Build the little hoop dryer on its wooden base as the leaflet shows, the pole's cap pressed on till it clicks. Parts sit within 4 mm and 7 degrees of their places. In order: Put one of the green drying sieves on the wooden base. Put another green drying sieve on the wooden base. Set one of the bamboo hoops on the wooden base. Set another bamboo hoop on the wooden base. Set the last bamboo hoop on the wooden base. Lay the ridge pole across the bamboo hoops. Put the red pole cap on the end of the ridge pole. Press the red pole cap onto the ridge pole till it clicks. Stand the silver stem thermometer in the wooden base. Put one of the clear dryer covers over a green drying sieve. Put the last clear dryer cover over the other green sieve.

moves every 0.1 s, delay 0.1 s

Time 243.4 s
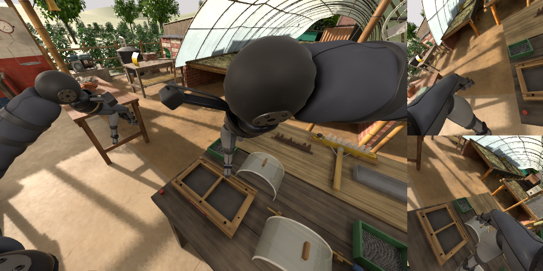C539 R516558308500600500521500598096t515488623i521606624m504606625r487607622l472604602e592516286 L429575352500600500479500402096t515512623i521394624m504394625r487393622l472396602e373567281 E512538

B500500486
R498500500 L498500499
hold
L499500499
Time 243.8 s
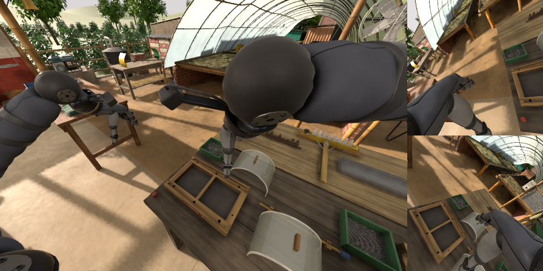C539 R516558308500600500521500598096t515488623i521606624m504606625r487607622l472604602e592516286 L428575352500600500479500402096t515512623i521394624m504394625r487393622l472396602e373567280 E512538

hold
hold
hold
E492500
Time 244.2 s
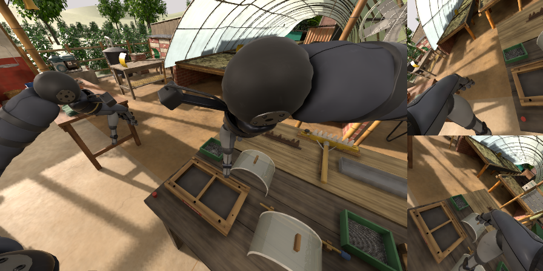C539 R516558308500600500521500598096t515488623i521606624m504606625r487607622l472604602e592516286 L428575352500600500479500402096t515512623i521394624m504394625r487393622l472396602e373566280 E512538

E468500
E436500
E405500
E387500
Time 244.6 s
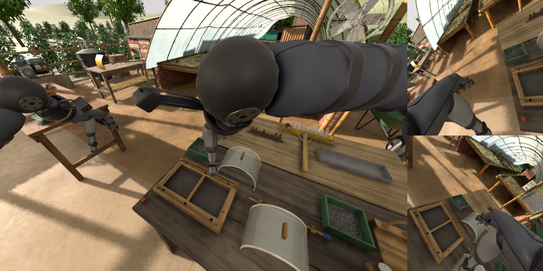C539 R503558310500600500504500600096t515488623i521606624m504606625r487607622l472604602e581516300 L409575339500600500496500400096t515512623i521394624m504394625r487393622l472396602e366566258 E502538

E386500
E404500
E436500
hold
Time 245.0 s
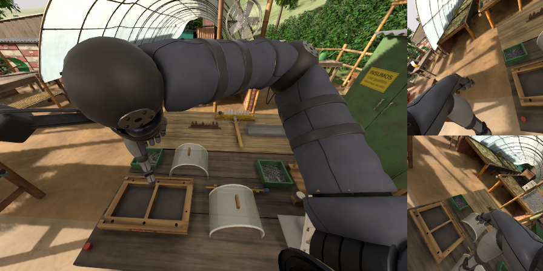C539 R467558302500600500459500591096t515488623i521606624m504606625r487607622l472604602e541516328 L370575286500600500541500409096t515512623i521394624m504394625r487393622l472396602e367566195 E476538

hold
hold
hold
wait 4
Li501500500r500516501l500505502
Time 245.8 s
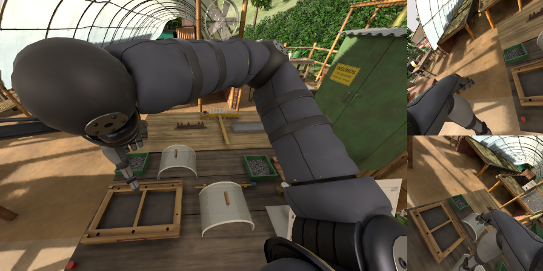C539 R461558299500600500453500588096t515488623i521606624m504606625r487607622l472604602e534516331 L366575276500600500547500412096t515512623i521394624m504394625r487393622l472396602e370566185 E472538

Li502500500m501500500r500543492l502529507
Li502500500m502500500r502561465l506557491
Lr503546448l507557463
Ll504531455
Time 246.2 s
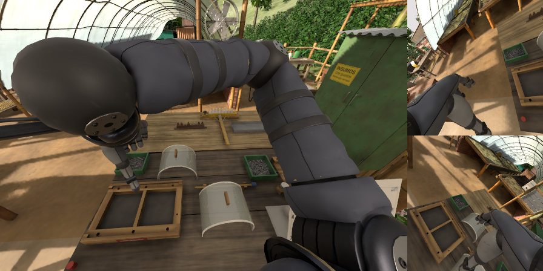C539 R461558299500600500453500588096t515488623i521606624m504606625r487607622l472604602e534516331 L366575276500600500547500412096t515512623i523395624m505394625r489451599l476444602e370566185 E472538

Ll500507469
Ll500500490
Lr500499496l501499495
hold
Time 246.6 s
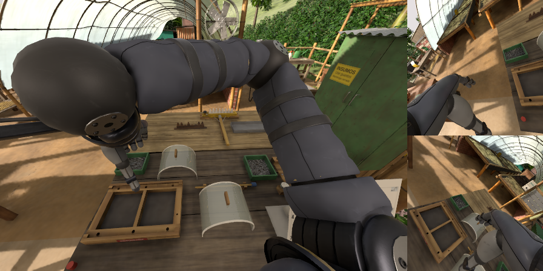C539 R461558299500600500453500588096t515488623i521606624m504606625r487607622l472604602e534516331 L366575276500600500547500412096t515512623i523394624m506394625r490461570l478462562e370566185 E472538

Ri501500500m501500500r500484501l500495502 Lr500500498l500499499
Ri502500500r500456492l502471507 Lr500500499l500500499
Ri502500500m502500500r502439465l506443491 Ll500501500
Rr503454448l507443463 Ll501500500
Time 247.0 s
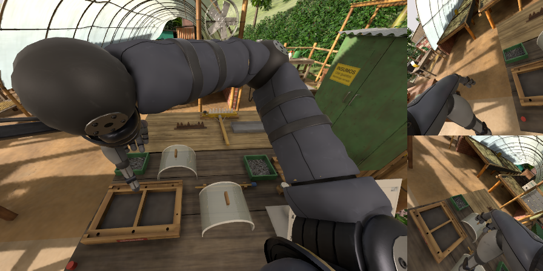C539 R461558299500600500453500588096t515488623i523605624m505606625r487572618l473583609e534516331 L366575276500600500547500412096t515512623i523394624m506394625r490460566l479461559e370566185 E472538

Rl504469455
Rr501497482l500493469
Rl500500490
Rt500502501i500498501m500498500r500501496l501501495 Lt500498501i500501501m500502500
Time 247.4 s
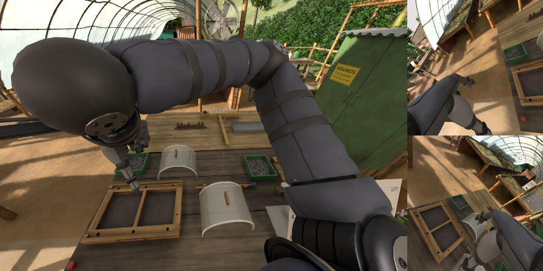C539 R461558299500600500453500588096t515488623i523606624m506606625r490539570l478538563e534516331 L366575276500600500547500412096t515512623i523394624m506394625r490460566l479461560e370566185 E472538

R506503506500498500500t500504501i500496501r500501496e513499502 L502505507501501500500
R513506514500495500500t500501500e529500505 L505513516502502500500i500505501m500502500
R522509524500492500500t500506501i500494500m500495500e543510510 L509521527502504501500t500495501i501501500
R529512532500489500500t500507501i501493500m500493500e553523513 L512527535503505502500t500489503i500501501m500504501r500500498l500500499
